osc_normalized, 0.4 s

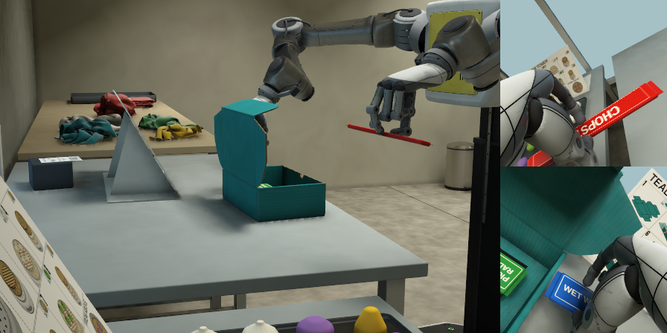R 638 -185 901, 0 -1 -100, 100 0 0, 23, tips 15 24 123, 18 77 124, 7 48 68, -11 46 60. L 624 470 1021, 26 0 -97, -95 -17 -26, 8, tips 17 -34 122, 18 -68 123, 7 -48 68, -11 -47 60. Base. Camera 1296 1507 1182, -36 -92 -18, -93 36 0

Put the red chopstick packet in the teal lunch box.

[-0.010, 0.139, 0.001, 0.000, 0.000, 0.000, 0.85, 0.000, 0.000, 0.000, 0.000, 0.000, 0.000, 0.000, 0.000, 0.000, 0.000, 0.000, 0.000, -0.002, -0.001, 0.002, 0.000, 0.000, 0.000, 1.00, 0.000, 0.000, 0.000, 0.000, 0.000, 0.000, 0.000, 0.000, 0.000, 0.000, 0.000, 0.000, 0.000, 0.000, 0.000]
